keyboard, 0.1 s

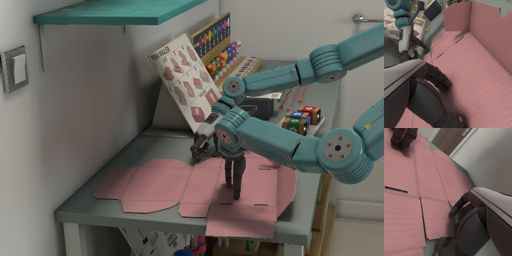R 22 650 1723, -10 99 -8, -74 -13 -66, 30, tips 14 15 107, 16 77 108, 6 43 74. L 88 636 1484, -1 100 0, 6 0 -100, 59, tips 15 -10 125, 22 -84 125, 4 -83 125. Base. Camera 653, -1 30 95, 100 3 0

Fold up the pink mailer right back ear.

R> r8 s1 k1 j2 x1 L> x4
